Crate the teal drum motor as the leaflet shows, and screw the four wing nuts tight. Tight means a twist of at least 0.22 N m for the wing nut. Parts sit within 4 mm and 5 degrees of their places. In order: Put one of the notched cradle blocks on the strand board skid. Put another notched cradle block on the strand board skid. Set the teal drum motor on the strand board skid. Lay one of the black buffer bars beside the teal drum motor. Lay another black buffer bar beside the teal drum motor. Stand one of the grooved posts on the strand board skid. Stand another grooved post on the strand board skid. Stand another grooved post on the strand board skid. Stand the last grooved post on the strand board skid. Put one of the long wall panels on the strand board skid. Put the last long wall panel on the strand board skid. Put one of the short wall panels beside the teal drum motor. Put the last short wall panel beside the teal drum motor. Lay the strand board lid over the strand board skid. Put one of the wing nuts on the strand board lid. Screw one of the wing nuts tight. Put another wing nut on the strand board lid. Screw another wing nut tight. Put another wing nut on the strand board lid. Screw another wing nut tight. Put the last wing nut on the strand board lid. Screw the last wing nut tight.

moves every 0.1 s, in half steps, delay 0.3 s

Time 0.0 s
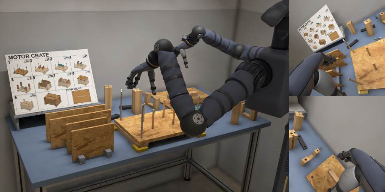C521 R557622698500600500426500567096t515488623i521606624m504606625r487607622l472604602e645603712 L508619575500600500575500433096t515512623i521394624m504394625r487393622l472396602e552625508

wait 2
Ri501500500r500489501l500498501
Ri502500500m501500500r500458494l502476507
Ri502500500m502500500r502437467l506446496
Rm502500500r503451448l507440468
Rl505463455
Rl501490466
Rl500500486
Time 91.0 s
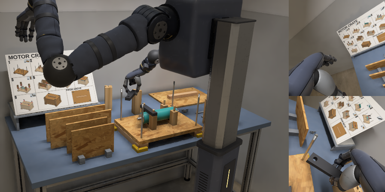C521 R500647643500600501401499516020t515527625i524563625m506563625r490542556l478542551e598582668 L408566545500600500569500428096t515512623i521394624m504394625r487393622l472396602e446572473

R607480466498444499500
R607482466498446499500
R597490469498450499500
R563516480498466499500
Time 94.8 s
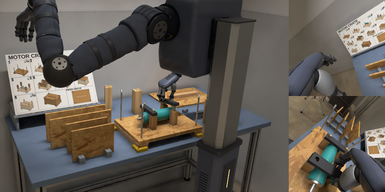C521 R539652631500600503412501452020t514527624i524562625m507563626r490543556l478542551e624565669 L408566544500600500569500428096t515512623i521394624m504394625r487393622l472396602e446572473

hold
R503500499502500501500
R503496499504502501500t505523493m499487494
R503494497505502504500
R504492495509502505500
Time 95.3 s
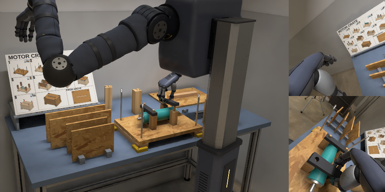C521 R539652631500600503412502452020t514527624i524562625m507563626r490543556l478542551e624565668 L408566545500600500569500428096t515512623i521394624m504394625r487393622l472396602e446572473

R504492495511502505500
R503492497511502505500
R503492497511502505500
R503496497509502505500
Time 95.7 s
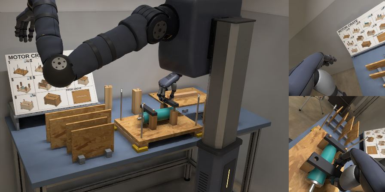C521 R539651631498600508412502453020t515528624i524563625m506563625r490543556l478542551e626566667 L407566545500600500569500428096t515512623i521394624m504394625r487393622l472396602e446572473

R501502496505502504500
R501506498
R501510498
R501512498
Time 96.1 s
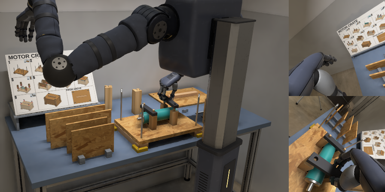C521 R539650631494599515411502455020t515527624i524563625m506563625r490543556l478542551e628567666 L408566545500600500569500428096t515512623i521394624m504394625r487393622l472396602e446572473

R503514499
R503512499
R503510499
hold
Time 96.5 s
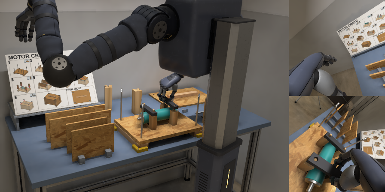C521 R539651630494599515411502455020t515527624i524563625m506563625r490543556l478542551e627568666 L407566544500600500569500428096t515512623i521394624m504394625r487393622l472396602e446572473

hold
R503502499
R503506499498498499500
R504510499497496497500
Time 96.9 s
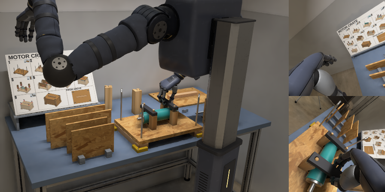C521 R539653631494599515411501455020t515527624i524563625m506563625r490543556l478542551e627569666 L407566545500600500569500428096t515512623i521394624m504394625r487393622l472396602e446572473

R503512499
R503514499
R504510499
hold
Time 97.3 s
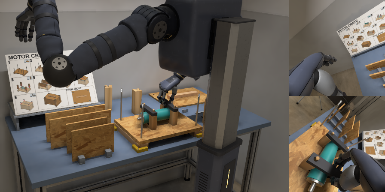C521 R539655631495599514412502453020t515527624i524563625m506563625r490543556l478542551e626569666 L407566545500600500569500428096t515512623i521394624m504394625r487393622l472396602e446572473

hold
R500500500500500500500
hold
hold
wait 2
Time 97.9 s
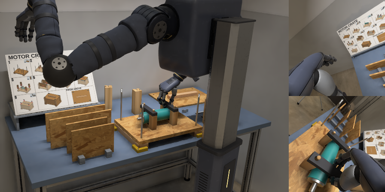C521 R539656631495599513412502453020t515527624i524563625m506563625r490543556l478542551e626570666 L408566545500600500569500428096t515512623i521394624m504394625r487393622l472396602e446572473

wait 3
Rt504522494m499487494
Rt502510498i499495499m500494498
R503502499t500499500i500501500m501500500
R504502499t500499500i500502500m500502500
Rt500498500i500503500m500503500
Rt500497500i500503500m499503500
Rt500492500i500509500m500509500r500498502l500499502
Rt500485500i500516500m500516500r500497504
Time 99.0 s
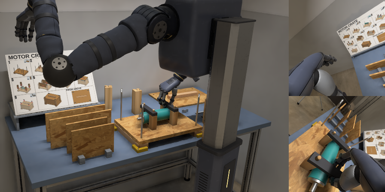C521 R539656630495599513412502453025t515525625i524566626m507566626r490543556l478542551e626570666 L408566544500600500569500428096t515512623i521394624m504394625r487393622l472396602e446572473

Rt500486500i500517500m500516500r500498506l501498505
Rr500499505l501497504
Rl501499505
Rr500500502l501500504
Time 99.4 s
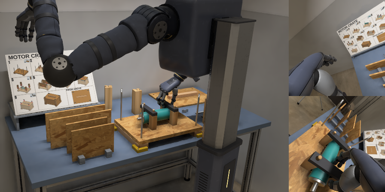C521 R539656630495599514412502453054t515512625i524581626m506581626r490540560l478541554e626570666 L408566545500600500569500428096t515512623i521394624m504394625r487393622l472396602e446572473

Rr500500502l500500502
Rr500500502l500500501
Rr500500502
hold
hold
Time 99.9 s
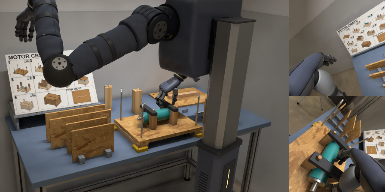C521 R539656631495599514412502453062t515508625i524586626m506585626r490540565l478539559e626570666 L408566544500600500569500428096t515512623i521394624m504394625r487393622l472396602e446572473

R500482500
R500456500
R492444506498506499500
R479446512497514501500
R468462522497522503500
R460486529497528503500
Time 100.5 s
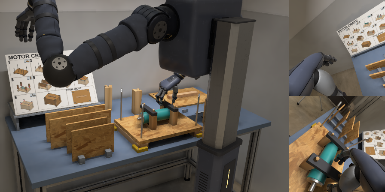C521 R539650631495599514411501454062t515508625i524586626m506585626r490540566l478539559e627566666 L408566545500600500569500428096t515512623i521394624m504394625r487393622l472396602e446572473

R455500532497530503500
R452502533495530503500
R453502531495532503500
R453502531497532503500
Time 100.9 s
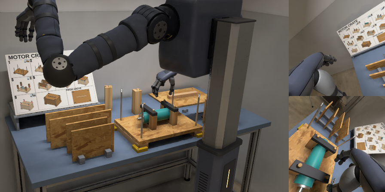C521 R532644636495599512405499470062t515508625i524586626m506585626r490540566l478539559e625568667 L408566544500600500569500428096t515512623i521394624m504394625r487393622l472396602e446572473

R453500531497532501500
R453500531497532501500
R453502531499532504500e464524501
R455502532497530503500e462524501
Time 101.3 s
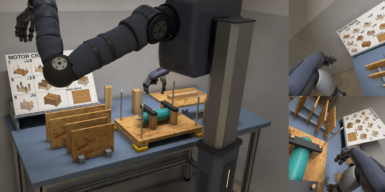C521 R521644643496599509400497493062t515508625i524586626m506585626r490540566l478539559e618575667 L408566544500600500569500428096t515512623i521394624m504394625r487393622l472396602e446572473

R455502532497530501500e461526498
R453502531497532501500
R453500531497532501500
R453502531497532501500
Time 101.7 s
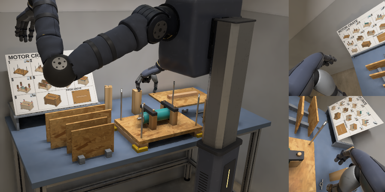C521 R511645650497600508402495517062t515508625i524586626m506585626r490540566l478539559e610580667 L408566545500600500569500428096t515512623i521394624m504394625r487393622l472396602e446572473

R453502531499532502500
R455502532497530501500
R455500532497530501500
R453500531497532501500
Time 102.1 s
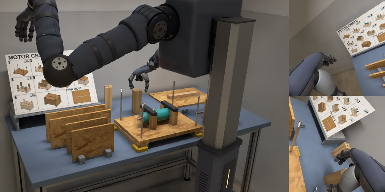C521 R500645657498600506409495541062t515508625i524586626m506585626r490540566l478539559e600587666 L408566544500600500569500428096t515512623i521394624m504394625r487393622l472396602e447572473

R453500531497532501500e442514492
R453502531497532501500e442510492
R453502531500532500500
R453500531500530500500
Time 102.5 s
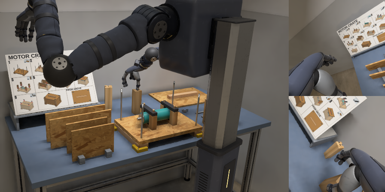C521 R490646664498600504421496561062t515508625i524586626m506585626r490540566l478539559e588591664 L408566545500600500569500428096t515512623i521394624m504394625r487393622l472396602e446572473

R455500532498530499500
R455502532497532501500
R453502531497532501500
R453502531498532499500
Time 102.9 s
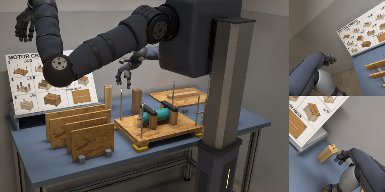C521 R480646671499600503438497578062t515508625i524586626m506585626r490540566l478539559e575593660 L408566544500600500569500428096t515512623i521394624m504394625r487393622l472396602e446572473

R453500531500532500500
R455500532500532500500
R457500531498528499500
R461500526498526499500
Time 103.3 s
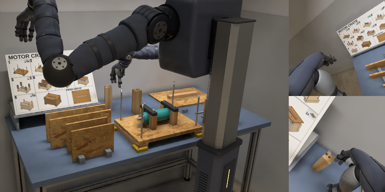C521 R470647678500600500459499591062t515508625i524586626m506585626r490540566l478539559e560592655 L408566545500600500569500428096t515512623i521394624m504394625r487393622l472396602e446572473

R474500517500518500500
R489500507
R499500502502502501500
hold
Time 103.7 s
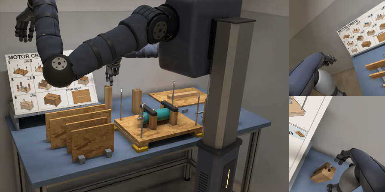C521 R461647684500600499478501598062t515508625i524586626m506585626r490540566l478539559e546588649 L408566544500600500569500428096t515512623i521394624m504394625r487393622l472396602e446572473

hold
R500510500
R500526500502502501500e494500494
R500536500
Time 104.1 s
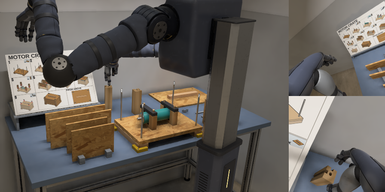C521 R460647684500600500480500598062t515508625i524586626m506585626r490540566l478539559e545588649 L408566545500600500569500428096t515512623i521394624m504394625r487393622l472396602e446572473

R502538501500502500500
R502538501
R500534500
R500524500
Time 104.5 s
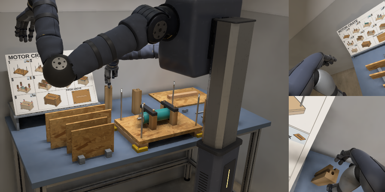C521 R460653684500600500481500598062t515508625i524586626m506585626r490540566l478539559e544589646 L408566544500600500569500428096t515512623i521394624m504394625r487393622l472396602e447572473

hold
hold
Rm500499500
Rt500504500i500496500m500495500
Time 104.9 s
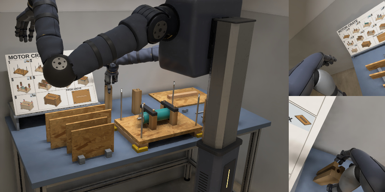C521 R460659684500600500481500598062t515508625i524586626m506585626r490540566l478539559e542590644 L408566544500600500569500428096t515512623i521394624m504394625r487393622l472396602e447572473

hold
Rt500504500i500496500m500495500
Rt500504500i500495500m500494500
Ri500495500m500494500
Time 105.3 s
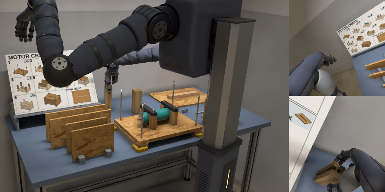C521 R460659684500600500481500598056t515511625i524583626m506581626r490540566l478539559e542590644 L408566544500600500569500428096t515512623i521394624m504394625r487393622l472396602e447572473

Rt500504500i500495500m500494500
Rt500504500i500494500m500494500
Rt500504500i500494500m500494500
Rt500505500i500494500m500494500
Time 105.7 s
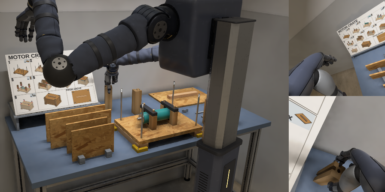C521 R460659684500600500481500598045t515515625i524577626m506574626r490540566l478539559e542590644 L408566544500600500569500428096t515512623i521394624m504394625r487393622l472396602e447572473

Rt500500499i500494500m500499500
Ri500494500m500500499
Rt500506499i499498499m500496498
Rt501516498i499495499m500492498r500500498l501500499
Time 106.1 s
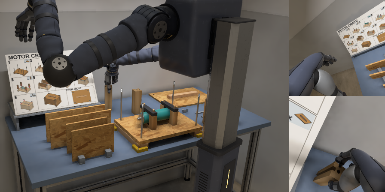C521 R460659684500600500481500598038t515517625i524570626m506570626r490540566l478539559e542590644 L408566544500600500569500428096t515512623i521394624m504394625r487393622l472396602e447572473

Rt502524496i499492498m500489497r500500497l501500497
R501482498t502524495i499490497m500488496
R500456500i498489497m499487496r500500497l501500497
R499430502r500500497
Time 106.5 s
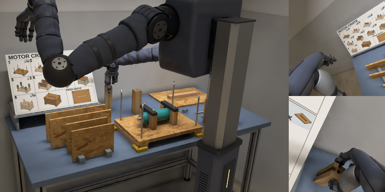C521 R460659684500600500481500598035t515519624i524569626m506569626r490540564l479539558e542590644 L408566544500600500569500428096t515512623i521394624m504394625r487393622l472396602e447572473

R502416501t501524494l500500498
R504408499500498500500i499489497r500500497l500500498e517476534
R507406498500496500500e518474537
R525412493500486500500r500501497l500501498e539482543
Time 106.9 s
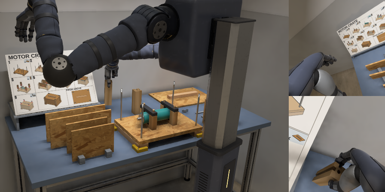C521 R460645684500600500481500598034t516519624i523569625m506568626r490540561l479539555e545588649 L408566545500600500569500428096t515512623i521394624m504394625r487393622l472396602e447572473

R548418488500472500500
R570434484498458499500
R586454479499448497500m500487495r500501499l500501499
R593466476499444497500
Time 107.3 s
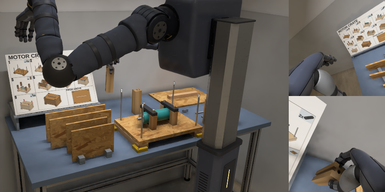C521 R465626683499600501471499596034t515519624i524569625m506568626r490540558l479540552e555584658 L407566544500600500569500428096t515512623i521394624m504394625r487393622l472396602e446572473

R594470475498444499500e624482538
R592470474498444499500r500501499l500501499
R592470474498442499500
R591470476498442499500
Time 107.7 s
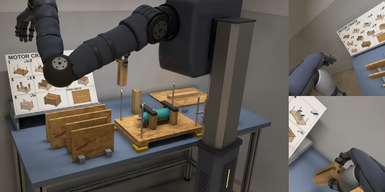C521 R485617678500600501436499577034t515519624i524569625m506568626r490541557l478541551e580582668 L408566545500600500569500428096t515512623i521394624m504394625r487393622l472396602e446572473

R593470476498444499500
R593470476498444499500
R591468476498442499500
R591468476498442499500
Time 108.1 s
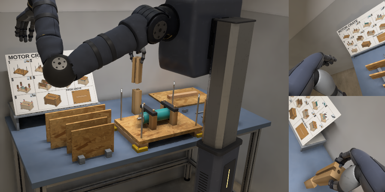C521 R505611672500600501410500543034t515519624i524569625m506568626r490542556l478542551e606574671 L408566545500600500569500428096t515512623i521394624m504394625r487393622l472396602e446572473

R591468476498444499500
R591468476497444501500
R591468476497444501500
R591470478498444499500
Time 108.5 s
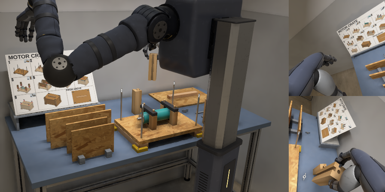C521 R525604667500600501400500502034t515519624i524569625m506568626r490542556l478542551e628561668 L408566545500600500569500428096t515512623i521394624m504394625r487393622l472396602e446572473

R588472479498444499500
R568492483498456499500t500523495r499501500
R538524491498476499500
R518534497498490499500
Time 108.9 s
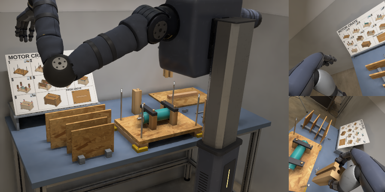C521 R544598661500600501408500461034t515519624i524569625m506568626r490542556l478542551e643548660 L408566544500600500569500428096t515512623i521394624m504394625r487393622l472396602e446572473

R506518502
hold
hold
hold
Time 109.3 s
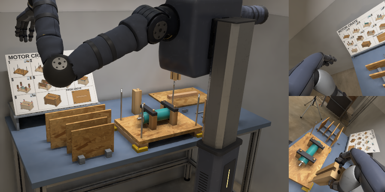C521 R550602660500600500413500450034t515519625i524568625m506568626r490543556l478542551e646545658 L408566545500600500569500428096t515512623i521394624m504394625r487393622l472396602e446572473

R498502499
R496506501502500501500
R496508501504500501500
R496510499504500501500
